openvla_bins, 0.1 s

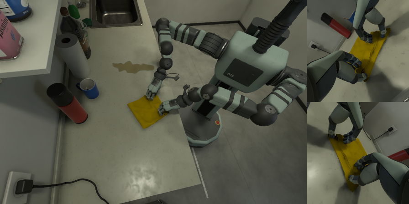R 1 -32 867, -14 58 80, -53 64 -56, 28, tips 13 19 104, 18 59 105, 3 60 105, -11 60 102. L 62 46 824, -21 51 83, 97 -2 26, 28, tips 12 -19 104, 17 -60 105, 3 -60 105, -11 -60 102. Camera 755, 7 -49 -87

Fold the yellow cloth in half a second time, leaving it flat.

127 129 127 128 128 128 91 128 128 128 128 128 128 128 128 128 128 128 128 126 130 128 128 128 128 89 128 128 128 128 128 128 128 128 128 128 128 128
